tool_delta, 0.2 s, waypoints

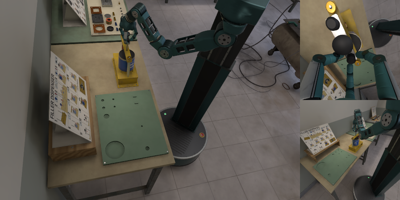R -24 891 1117, 1 100 1, 76 0 -65, 35, tips 0 -26 152, 22 13 152, -22 12 152. Base. Camera 1974, 11 80 59, 99 -13 0

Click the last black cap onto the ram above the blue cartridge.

R499501495500500500501t500499500i500500500m499501501
